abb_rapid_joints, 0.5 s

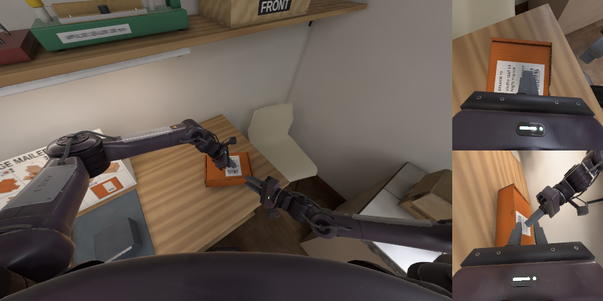R joints 45 68 -107 117 30 6 -27, 418 -92 138, 61 76 -24, 34 3 94, 24. L joints 73 26 -96 82 -46 5 57, 518 -36 100, 4 -55 -84, -100 -7 0, 0. Torso joints 800. Base. Head 0 52. Camera 132 -2 704, 62 0 -79, 0 -100 0
T_ROB_R: MoveAbsJ [44.7,68.1,-107.1,116.7,30.0,5.7,-27.0], vmax, fine, tool0;
T_ROB_R: g_MoveTo 24.2;
T_ROB_L: MoveAbsJ [73.3,26.1,-95.7,81.9,-46.5,4.9,56.9], vmax, fine, tool0;
T_ROB_L: g_MoveTo 0.0;
Set_torso [800.1];
Set_base [0.0,0.0,0.0];
Set_head [-0.1,51.6];

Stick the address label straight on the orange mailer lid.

T_ROB_R: MoveAbsJ [44.8,68.0,-107.0,116.6,30.0,5.7,-26.9], vmax, fine, tool0;
T_ROB_L: MoveAbsJ [70.9,27.3,-96.1,84.6,-44.8,2.3,56.7], vmax, fine, tool0;
T_ROB_L: g_MoveTo 0.3;
Set_base [0.1,0.2,0.0];
